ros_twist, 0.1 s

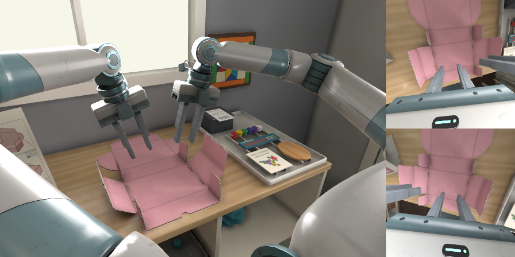R 612 -3 158, 0 26 -97, 0 -97 -26, 40. L 611 136 159, 0 -27 -96, 0 -96 27, 40. Base. Camera 13 301 534, 78 -43 -46, -48 -88 1

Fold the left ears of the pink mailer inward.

right_twist: {linear: {x: 0.000, y: 0.000, z: 0.000}, angular: {x: 0.00, y: 0.00, z: 0.00}}
right_gripper: {position: 0.040}
left_twist: {linear: {x: -0.033, y: 0.019, z: -0.005}, angular: {x: 0.06, y: -0.07, z: -0.51}}
left_gripper: {position: 0.046}
cmd_vel: {linear: {x: 0.000, y: 0.000}, angular: {z: 0.00}}
